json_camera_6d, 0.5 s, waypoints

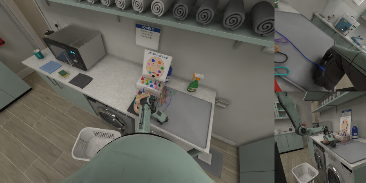R 191 240 962, 4 59 81, 89 34 -30, 12, tips 22 34 128, 23 78 130, 8 53 86, -13 49 76. Base. Camera 912, 0 -61 -80
{"arm": {"position": [0.191, 0.240, 0.962], "rotation": [0.454, -0.730, 0.511, 0.890, 0.343, -0.301], "gripper": 0.012, "thumb": [0.022, 0.034, 0.128], "index": [0.023, 0.078, 0.130], "middle": [0.008, 0.053, 0.086], "ring": [-0.013, 0.049, 0.076]}, "base": [0.000, 0.000, 0.000]}

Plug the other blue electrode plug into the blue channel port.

{"arm": {"position": [0.191, 0.224, 0.941], "rotation": [0.321, -0.777, 0.541, 0.946, 0.234, -0.226], "gripper": 0.000, "thumb": [0.022, 0.038, 0.129], "index": [0.024, 0.075, 0.131], "middle": [0.007, 0.052, 0.090], "ring": [-0.013, 0.049, 0.080]}, "base": [0.000, 0.000, 0.000]}
